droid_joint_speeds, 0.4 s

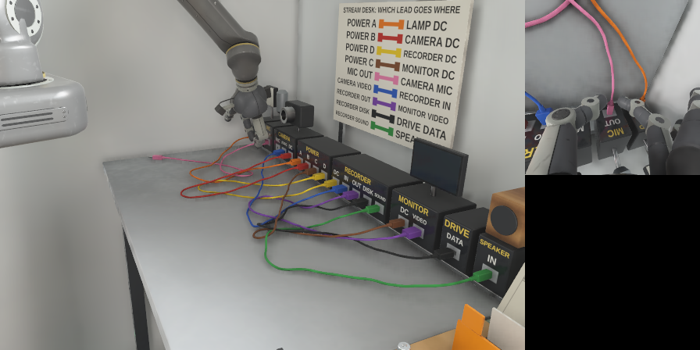R joints -34 58 -32 92 -94 -38 69, 731 175 914, 32 22 -92, 21 93 30, 17, tips 0 -22 176, 30 124 157, 0 19 178, -30 123 159. Torso joints 879. Base. Camera -112 -824 1267, 62 71 -34, 75 -66 0

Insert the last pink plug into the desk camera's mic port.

[-0.02, -0.21, 0.05, 0.24, -0.11, -0.20, -0.60, 0.86, 0.000, -0.005, -0.001, 0.000, 0.000, 0.000, 0.000, 0.006, 0.000, 0.000, 0.000, 0.000, 0.000, 0.000, 0.000, 0.000]
